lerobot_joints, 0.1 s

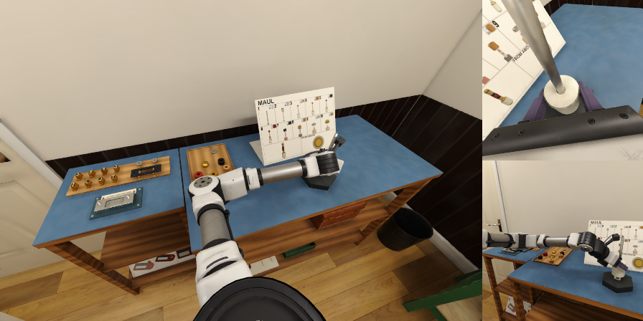R joints -38 71 88 109 150 67 -58, 859 -190 103, 76 -23 -61, -29 -96 1, 56. Torso joints 687. Base. Head 13 44. Camera 250 19 632, 70 16 -69, 23 -97 0
{"j1.pos": -38.2, "j2.pos": 70.6, "j3.pos": 87.5, "j4.pos": 108.5, "j5.pos": 150.2, "j6.pos": 66.6, "j7.pos": -58.3, "grip.pos": 51, "t1.pos": 686.7, "forward.pos": 0.0, "left.pos": 0.0, "turn_left.pos": 0.0, "pan.pos": 13.2, "tilt.pos": 44.0}

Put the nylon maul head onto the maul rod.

{"j1.pos": -38.5, "j2.pos": 69.1, "j3.pos": 88.8, "j4.pos": 107.9, "j5.pos": 152.1, "j6.pos": 65.4, "j7.pos": -58.5, "grip.pos": 42, "t1.pos": 686.8, "forward.pos": -0.2, "left.pos": 0.0, "turn_left.pos": 0.0, "pan.pos": 13.1, "tilt.pos": 44.0}
